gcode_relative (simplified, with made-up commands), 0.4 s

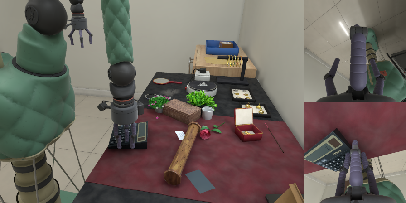R -22 -434 36, 1 0 -100, -98 -22 -1, 36. L 544 -2 234, 0 0 -100, 0 -100 0, 102. Camera -617 -648 477, 89 19 -42, 21 -98 0

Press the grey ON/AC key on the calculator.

T1 G91 G1 X-0.2 Y0.0 Z47.3 A0.2 B0.5 C0.0 S83.5
T2 G91 G1 X0.0 Y-0.4 Z0.0
